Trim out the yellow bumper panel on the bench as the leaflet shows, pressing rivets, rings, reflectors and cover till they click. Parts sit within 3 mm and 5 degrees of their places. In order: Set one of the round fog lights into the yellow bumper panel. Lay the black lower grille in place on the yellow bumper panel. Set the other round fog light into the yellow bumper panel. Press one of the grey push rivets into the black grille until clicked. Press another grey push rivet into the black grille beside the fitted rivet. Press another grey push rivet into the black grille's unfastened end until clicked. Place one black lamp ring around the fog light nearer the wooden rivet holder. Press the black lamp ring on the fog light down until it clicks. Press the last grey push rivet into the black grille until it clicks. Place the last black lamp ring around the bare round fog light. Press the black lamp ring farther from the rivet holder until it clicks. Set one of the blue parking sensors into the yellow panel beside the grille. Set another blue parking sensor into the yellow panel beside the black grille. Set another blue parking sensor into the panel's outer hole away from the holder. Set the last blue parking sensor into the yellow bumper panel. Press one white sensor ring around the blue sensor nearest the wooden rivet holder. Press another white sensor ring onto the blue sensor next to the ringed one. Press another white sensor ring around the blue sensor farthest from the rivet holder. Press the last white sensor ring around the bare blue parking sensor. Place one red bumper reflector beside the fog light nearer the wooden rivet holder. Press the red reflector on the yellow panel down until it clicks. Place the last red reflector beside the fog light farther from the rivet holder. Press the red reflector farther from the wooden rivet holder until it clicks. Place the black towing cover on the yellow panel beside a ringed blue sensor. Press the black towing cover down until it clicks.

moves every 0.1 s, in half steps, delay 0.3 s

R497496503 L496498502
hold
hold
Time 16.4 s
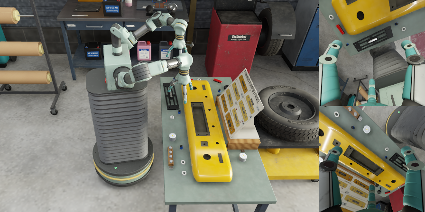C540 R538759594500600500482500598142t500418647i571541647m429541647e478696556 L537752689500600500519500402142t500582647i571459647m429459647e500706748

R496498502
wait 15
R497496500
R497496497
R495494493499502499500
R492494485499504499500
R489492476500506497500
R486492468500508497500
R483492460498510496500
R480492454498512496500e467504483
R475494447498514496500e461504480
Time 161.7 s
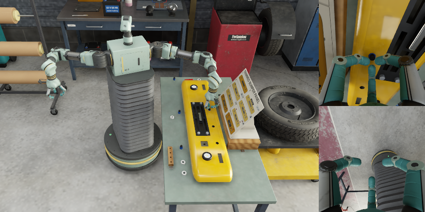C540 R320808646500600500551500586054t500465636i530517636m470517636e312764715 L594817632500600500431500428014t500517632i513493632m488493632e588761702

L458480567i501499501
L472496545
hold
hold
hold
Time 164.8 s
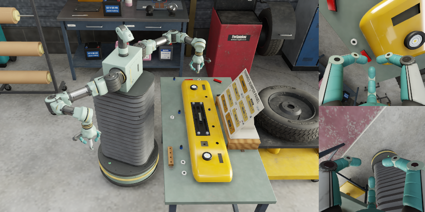C540 R407808529500600500467500594054t500465636i530517636m470517636e350764568 L578806732500600500511500401024t500520633i517490633m483490633e528755781

B512484555
B511486548
B509488540
B507491531
B504494521
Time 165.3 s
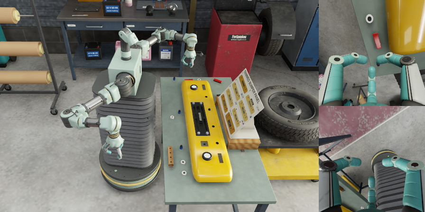C540 R445809515500600500446500584054t500465636i530517636m470517636e380764539 L564806751500600500533500406024t500520633i517490633m483490633e504755787

B503496512
hold
hold
hold
R517496496t500509496i493496497m507496497
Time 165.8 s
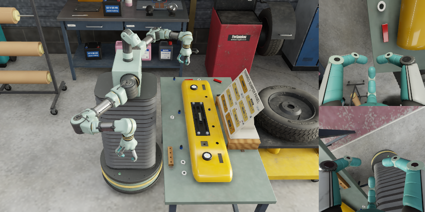C540 R462809511500600500438500579054t500465636i530517636m470517636e395764529 L557806758500600500543500410024t500520633i517490633m483490633e494755788

R538494491t500514496i489494497m511494497
R572492498t500512497
R600492513500502500500t500506499m506497499e593504434
R622492541t500501500i495497499m505497499e614510426
R634492566500504500500t500503500i496498500m504498500e633514424
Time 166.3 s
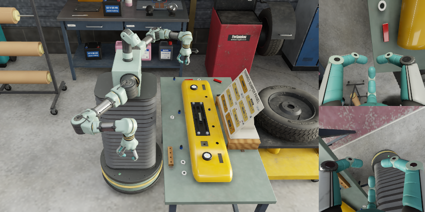C540 R464808511500600500438500579042t500472634i526514634m475515634e397764527 L557806759500600500543500410024t500520633i517490633m483490633e494755788

R636494592t500505499i497498498m503498498e647510429
R632494610500504500500t500511496i491495494m509495494e656504434
R626496623t500500499i497498498m503498498e666492443
R619496631500504497500t500504497i491495495m509495495e672478454
R613498634500504497500t500496503i504502504m496502504
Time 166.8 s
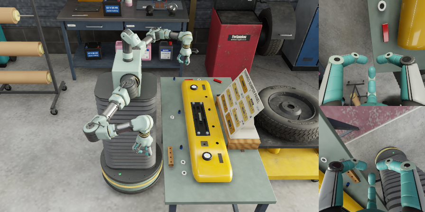C540 R486807518500600500439500580024t500480632i517510633m483510632e418765514 L557806758500600500543500410024t500520633i517490633m483490633e494756788

R608500637501506499500t500498502
R604502641
R600502646501506499500
R596504650i501501500
R590508653501506499500
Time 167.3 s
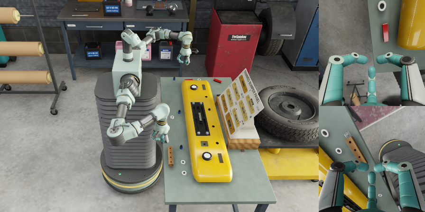C540 R509807542500600499441501581017t500483632i514508631m486508631e450760506 L557806758500600500543500410024t500520633i517490633m483490633e494755788

R587510656e703440575
R583512658503504500500e695456592
R580512661504504498500e684468610
R575514664
R568518666504504498500
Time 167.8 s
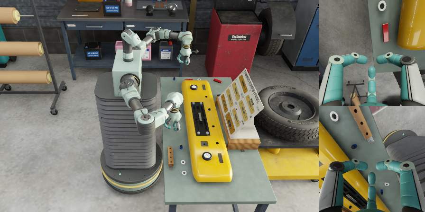C540 R527808570500600498444501583022t500481632i517510633m484509633e489744512 L557806758500600500543500410024t500520633i517490633m483490633e494755788

R561520667503504500500
R551526666503504500500
R541530668501504499500
R521538669501504499500
R503546663501504499500
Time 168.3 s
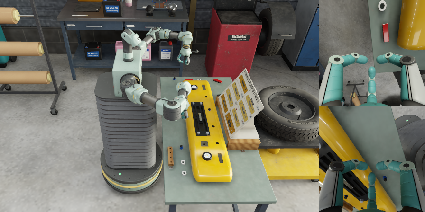C540 R542811601500600499446501584022t500481632i517510633m484509633e522740535 L557806759500600500543500410024t500520633i517490633m483490633e493755788

R478554637
R462560604
R464560562e525544564
R476556529
R488540508
